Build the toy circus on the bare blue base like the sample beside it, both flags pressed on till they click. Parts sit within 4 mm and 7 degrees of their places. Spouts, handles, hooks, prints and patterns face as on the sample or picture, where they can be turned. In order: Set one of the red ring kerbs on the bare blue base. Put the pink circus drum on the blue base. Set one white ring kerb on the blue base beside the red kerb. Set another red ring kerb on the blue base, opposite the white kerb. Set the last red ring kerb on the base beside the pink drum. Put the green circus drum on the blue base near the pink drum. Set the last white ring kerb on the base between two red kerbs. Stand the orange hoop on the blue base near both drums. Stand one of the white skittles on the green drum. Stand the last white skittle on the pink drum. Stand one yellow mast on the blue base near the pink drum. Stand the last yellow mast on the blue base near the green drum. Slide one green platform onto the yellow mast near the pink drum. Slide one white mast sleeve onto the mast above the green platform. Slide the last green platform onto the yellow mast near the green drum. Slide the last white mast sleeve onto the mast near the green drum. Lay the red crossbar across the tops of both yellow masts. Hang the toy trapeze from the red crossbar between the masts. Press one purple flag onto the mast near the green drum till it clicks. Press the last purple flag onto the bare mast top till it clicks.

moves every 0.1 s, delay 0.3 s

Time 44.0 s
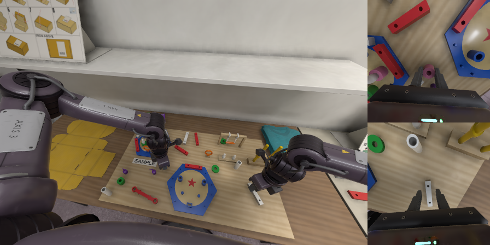C546 R574642289499600501597501525036e626544245 L472649317500600500536500407029e410539309

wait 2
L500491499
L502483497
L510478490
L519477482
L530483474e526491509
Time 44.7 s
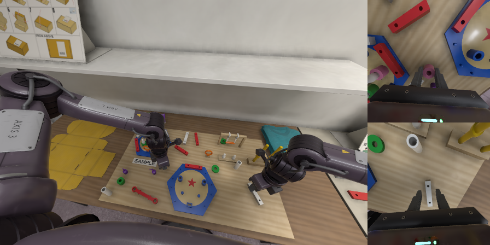C546 R574642289499600501597501525036e626544245 L472646317500600500536500407029e409537308

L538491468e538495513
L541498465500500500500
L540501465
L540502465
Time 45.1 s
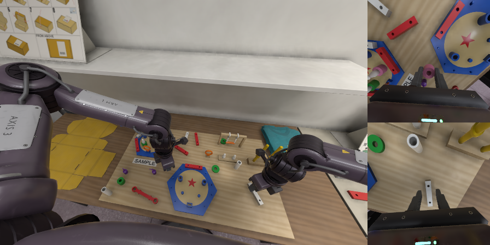C546 R574642289499600501597501525036e626544245 L482638308500600500536500407029e420533312

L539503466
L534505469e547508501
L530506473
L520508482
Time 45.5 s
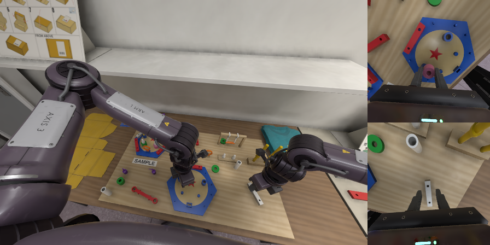C546 R574642289499600501597501525036e625544245 L501638293499600500536500407029e442537316

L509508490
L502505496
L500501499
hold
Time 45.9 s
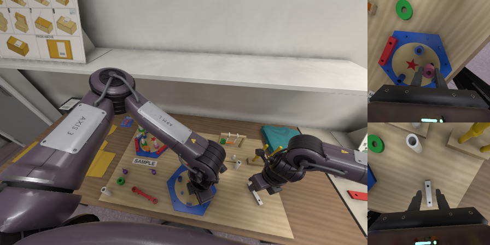C546 R573642289499600501597501525036e625544246 L512642283499600500536500407029e455541316

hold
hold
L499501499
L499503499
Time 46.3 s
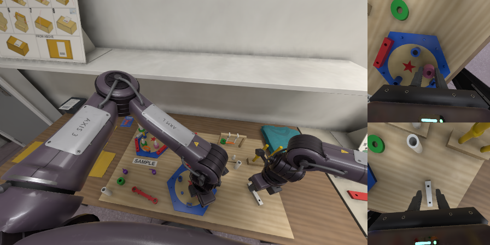C546 R573642289499600501597501525036e625544245 L513643283500600500536500407029e455542315

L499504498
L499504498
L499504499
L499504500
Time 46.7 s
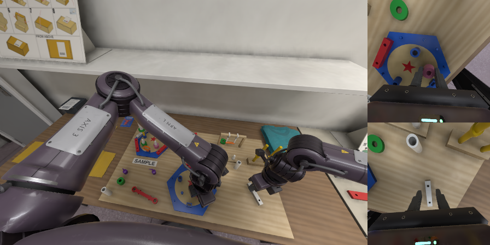C546 R573642289499600501597501525036e625544245 L513644283500600500536500407029e456542315

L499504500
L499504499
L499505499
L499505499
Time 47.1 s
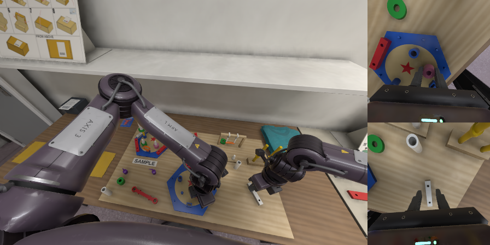C546 R573642289499600501597501525036e625544245 L513646283500600500536500407029e456544316

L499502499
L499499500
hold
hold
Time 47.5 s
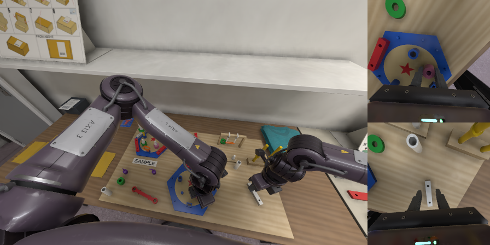C546 R574642290499600501597501525036e625544245 L513647283500600500536500407029e456544316

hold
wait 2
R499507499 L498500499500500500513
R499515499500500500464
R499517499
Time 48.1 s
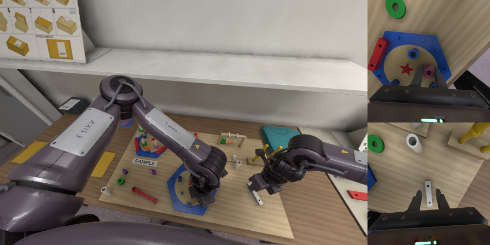C546 R573642289499600501597501525036e625544245 L513647283500600500536500407029e456544316

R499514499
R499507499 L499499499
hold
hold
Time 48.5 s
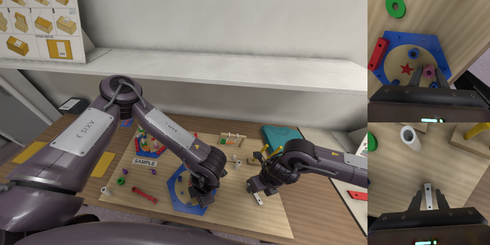C546 R573649289499600500597501525036e625546248 L512647283500600500536500407042e456544315

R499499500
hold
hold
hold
